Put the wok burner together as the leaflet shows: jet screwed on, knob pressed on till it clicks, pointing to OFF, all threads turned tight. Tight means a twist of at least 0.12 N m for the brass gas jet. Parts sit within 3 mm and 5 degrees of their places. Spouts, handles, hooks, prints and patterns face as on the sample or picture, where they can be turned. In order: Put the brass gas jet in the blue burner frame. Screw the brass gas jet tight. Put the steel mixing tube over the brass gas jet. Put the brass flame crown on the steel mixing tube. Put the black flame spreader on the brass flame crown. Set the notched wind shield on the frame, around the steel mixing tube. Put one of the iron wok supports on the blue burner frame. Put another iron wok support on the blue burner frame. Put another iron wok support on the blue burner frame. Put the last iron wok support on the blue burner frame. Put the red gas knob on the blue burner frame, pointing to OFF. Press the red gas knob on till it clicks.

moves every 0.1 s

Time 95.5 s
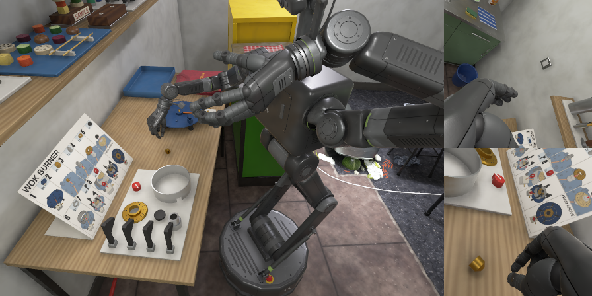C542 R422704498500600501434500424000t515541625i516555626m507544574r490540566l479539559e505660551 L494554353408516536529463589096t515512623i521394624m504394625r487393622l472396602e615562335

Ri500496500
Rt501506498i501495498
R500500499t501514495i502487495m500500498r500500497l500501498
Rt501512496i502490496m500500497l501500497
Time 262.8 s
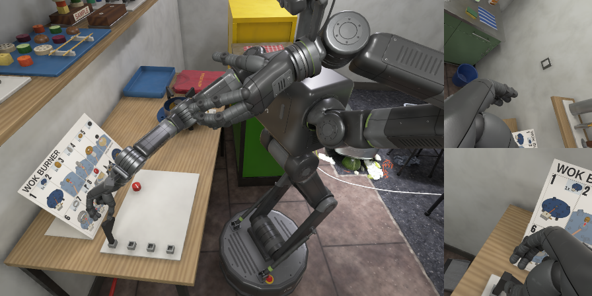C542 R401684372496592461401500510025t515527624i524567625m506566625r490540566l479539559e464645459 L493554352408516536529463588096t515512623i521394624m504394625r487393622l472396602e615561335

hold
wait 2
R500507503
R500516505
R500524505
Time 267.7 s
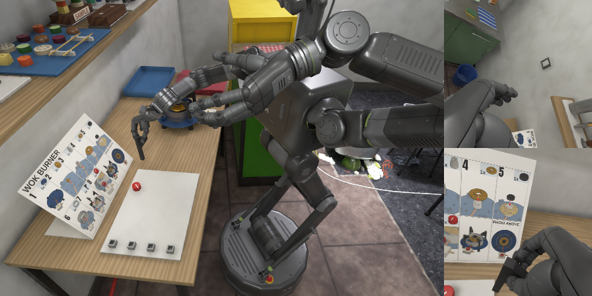C542 R412679465483594470413500550008t514535624i522558625m505558625r490543556l478542551e473648536 L493554353408516537529463588096t515512623i521394624m504394625r487393622l472396602e615562335

R507494560501507499500
R507494559501508499500t503530486
R508493560501508499500
R508493559501508499500
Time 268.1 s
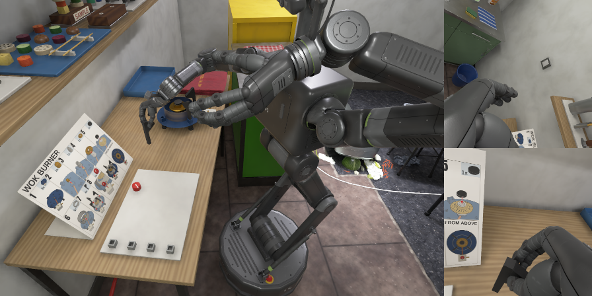C542 R414677489480594473419500559008t514535624i522558625m505558625r490543556l478542551e483634554 L493554353408516537529463588096t515512623i521394624m504394625r487393622l472396602e615562335

R508493559501507500500
R508494559501507500500
R508493560501508499500
R507493560501508499500e522427507
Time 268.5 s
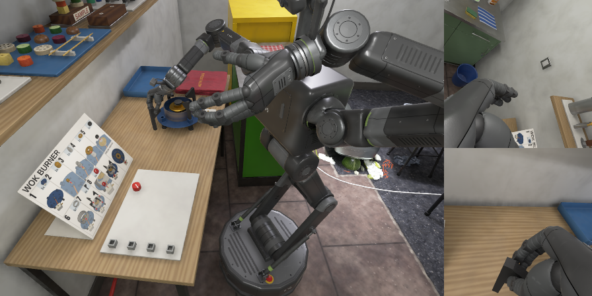C542 R417675512478594475425500566008t514535624i522558625m505558625r490543556l478542551e493607564 L494554353408516536529463589096t515512623i521394624m504394625r487393622l472396602e615562335

R507493560501508499500
R507494559501509499500
R507495555501508499500
R506497549501507499500
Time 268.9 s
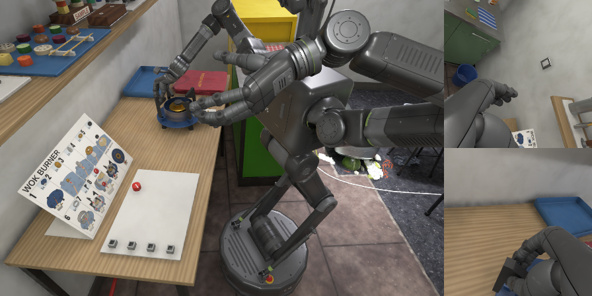C542 R420673535477595478433500574008t514535624i522558625m505558625r490543556l478542551e501585564 L494554353408516536529463589096t515512623i521394624m504394625r487393622l472396602e615562335

R505503536501505499500
R502511519501504500500
R500514506
hold
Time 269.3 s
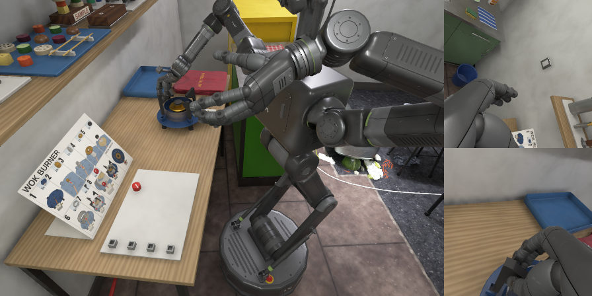C542 R421677543476595480436500577008t514535624i522558625m505558625r490543556l478542551e502584564 L494554353408516536529463589096t515512623i521394624m504394625r487393622l472396602e615562335

hold
hold
hold
hold
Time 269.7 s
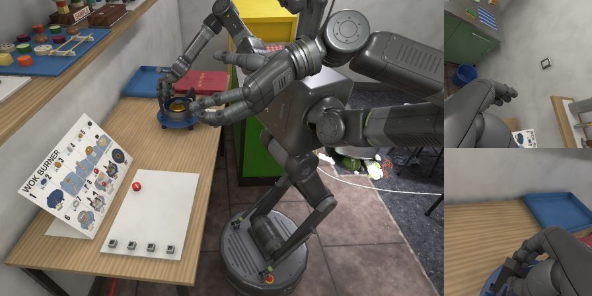C542 R421678543476595480436500577008t514535624i522558625m505558625r490543556l478542551e502584564 L494554353408516536529463589096t515512623i521394624m504394625r487393622l472396602e615561335

hold
R500499497500501500500
R499499496
R499499496
hold
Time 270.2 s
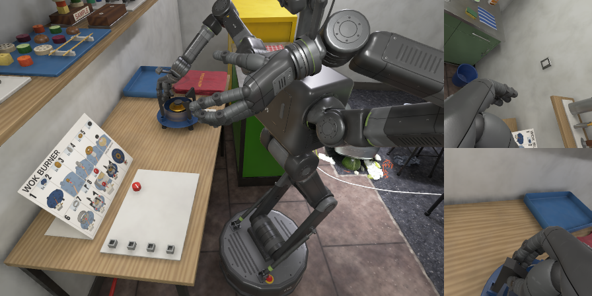C542 R420678543476595480437500578008t514535624i522558625m505558625r490543556l478542551e502585564 L494554353408516536529463589096t515512623i521394624m504394625r487393622l472396602e615561335

hold
R500499499
R498500499500500501500t503529487i499484493
R497501499501500502500
R497502499
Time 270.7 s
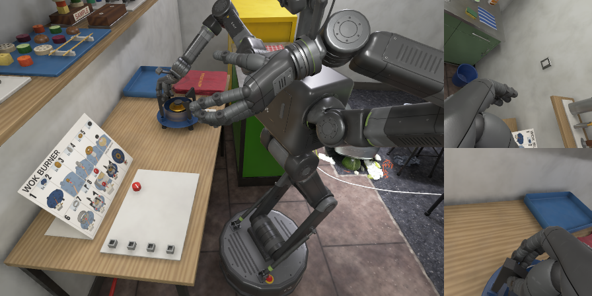C542 R420678543475595481437499578008t514535624i524557625m505558625r490543556l478542551e501586565 L494554353408516536529463589096t515512623i521394624m504394625r487393622l472396602e615561335

R499502499i497486495m500484492
R500503499
R500504498
R500504498
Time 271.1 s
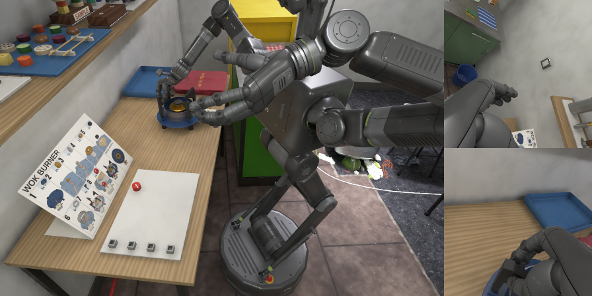C542 R420680543474595481437498578008t514535624i525557625m509559625r490543556l478542551e501587565 L494554353408516536529463589096t515512623i521394624m504394625r487393622l472396602e615561335

R499504499t504530487m496483491
R499505499
R500506498
R500498498
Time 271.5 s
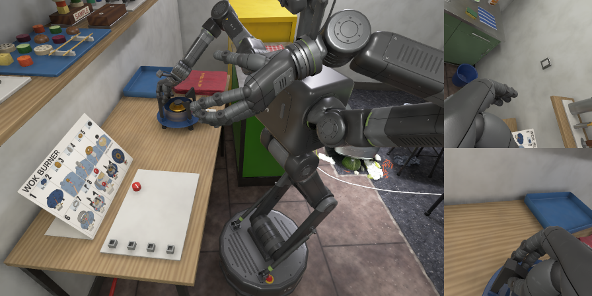C542 R420681543473595481437498578008t512535624i524557625m502558625r490543556l478542551e500589565 L494554353408516536529463589096t515512623i521394624m504394625r487393622l472396602e615561335

Rt506530487i497486494m503484492
hold
hold
hold
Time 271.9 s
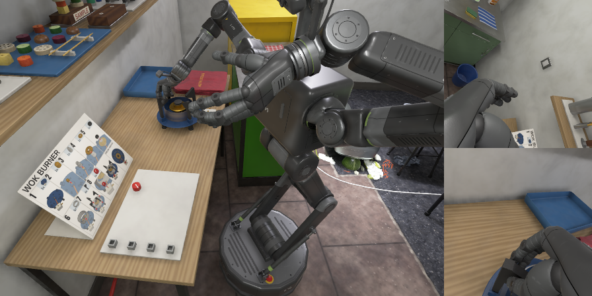C542 R419681543474595481437498578008t514535624i525557625m508558625r490543556l478542551e500588565 L493554353408516536529463589096t515512623i521394624m504394625r487393622l472396602e615561335

hold
R500499498
R500501498
R500503499
